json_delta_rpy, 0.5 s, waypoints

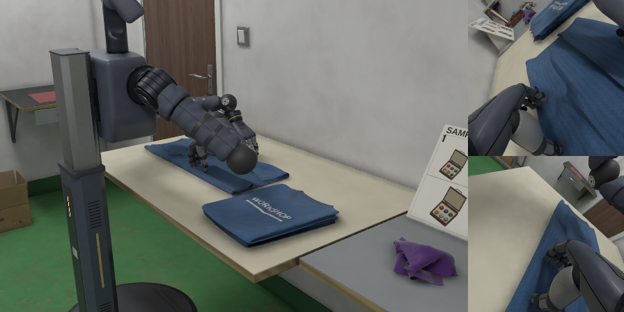R 313 -44 826, 0 1 -100, 0 100 1, 64, tips 15 7 124, 22 86 126, 4 86 125, -12 87 122, -27 89 109. L 519 -40 824, 1 -2 -100, 0 100 -2, 77, tips 15 0 125, 21 -93 125, 4 -93 126, -12 -94 122, -27 -92 108. Base. Camera -634 -1620 1489, 55 77 -32, 81 -58 -2

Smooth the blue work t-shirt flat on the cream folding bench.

{"right": {"position": {"x": 0.2, "y": -0.2, "z": -8.1}, "rotation": {"roll": 0.4, "pitch": 0.3, "yaw": -0.1}, "thumb": {"thumb_x": 0.1, "thumb_y": 0.0, "thumb_z": 0.0}, "index": {"index_x": -1.0, "index_y": 1.0, "index_z": -1.0}, "middle": {"middle_x": 0.1, "middle_y": -0.1, "middle_z": -0.2}, "ring": {"ring_x": 0.1, "ring_y": -0.4, "ring_z": -0.3}, "little": {"little_x": -0.9, "little_y": 0.8, "little_z": 0.1}}, "left": {"position": {"x": 0.4, "y": 0.0, "z": -5.6}, "rotation": {"roll": 0.1, "pitch": 0.7, "yaw": 0.0}, "thumb": {"thumb_x": 0.1, "thumb_y": -0.1, "thumb_z": 0.0}, "index": {"index_x": 0.0, "index_y": -0.2, "index_z": 0.0}, "middle": {"middle_x": 0.0, "middle_y": -1.1, "middle_z": -1.0}, "ring": {"ring_x": 0.0, "ring_y": -0.3, "ring_z": -0.1}, "little": {"little_x": -0.8, "little_y": -3.5, "little_z": -1.7}}, "base": {"forward": 0.1, "left": 0.0, "turn_left": 0.0}}
